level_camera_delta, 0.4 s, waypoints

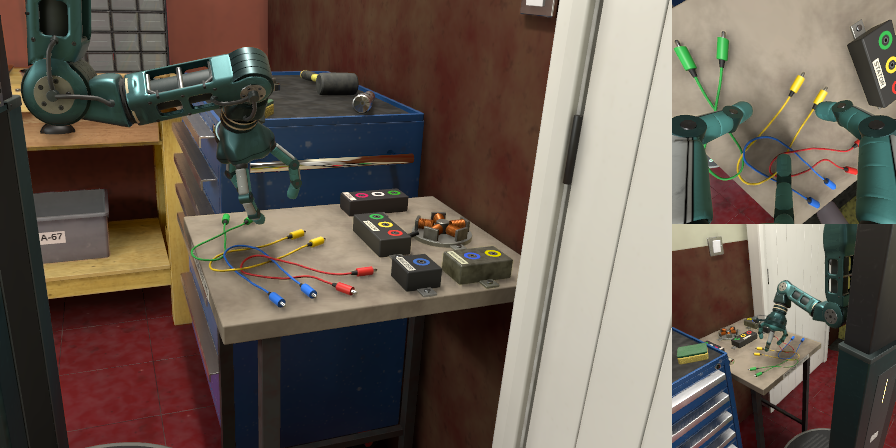R -108 364 1043, 29 94 18, 74 -10 -67, 76, tips 0 -46 152, 40 23 152, -40 23 152. Base. Camera 1246, 1 36 93, 100 -3 0

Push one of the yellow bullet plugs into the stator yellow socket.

R511503493504489490480t500512500i490494500m510494500 B500500500
